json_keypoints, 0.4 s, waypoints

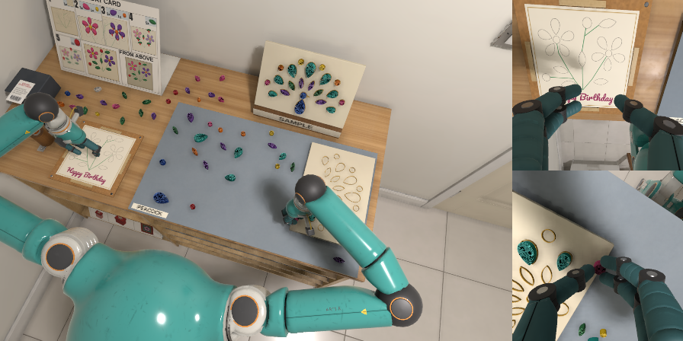R 390 -291 868, 0 0 -100, -51 86 0, 5, tips 0 -12 146, 12 12 147, -12 9 146. L 393 384 912, 1 0 -100, 0 -100 0, 40, tips 0 29 145, 12 -28 147, -12 -28 147. Base. Camera 102 -242 1812, 39 11 -92, 29 -96 1
{"right": {"points": [390.2, -291.9, 987.9, 396.5, -302.3, 867.8, 383.5, -280.5, 867.9], "thumb": [0.0, -12.2, 145.5], "index": [11.5, 11.5, 146.5], "middle": [-11.5, 9.0, 146.3]}, "left": {"points": [392.0, 384.0, 1032.2, 393.3, 354.0, 912.1, 393.3, 414.0, 912.2], "thumb": [0.0, 29.3, 145.4], "index": [11.5, -27.8, 146.8], "middle": [-11.5, -27.8, 146.8]}, "base": [0.0, 0.0, 0.000]}

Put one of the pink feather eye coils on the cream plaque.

{"right": {"points": [392.2, -367.0, 982.1, 397.1, -376.1, 862.1, 386.9, -358.9, 862.1], "thumb": [0.0, -6.4, 143.7], "index": [11.5, 5.8, 144.6], "middle": [-11.5, 6.4, 145.4]}, "left": {"points": [392.4, 384.0, 1031.6, 393.5, 354.2, 911.6, 393.5, 414.2, 911.7], "thumb": [0.0, 29.6, 145.7], "index": [11.5, -27.8, 146.9], "middle": [-11.5, -27.8, 146.9]}, "base": [-0.1, 0.0, 0.000]}
